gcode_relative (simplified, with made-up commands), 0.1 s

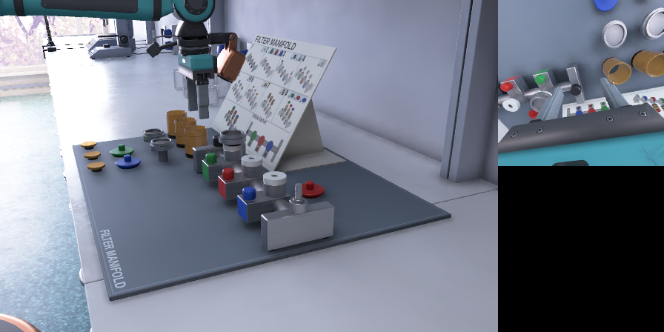R 681 -35 148, 1 0 -100, -2 100 0, 70. Base. Camera 410 -1029 391, 34 87 -35, 93 -37 -2

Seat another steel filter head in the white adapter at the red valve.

G91 G1 X-7.9 Y20.9 Z-4.4
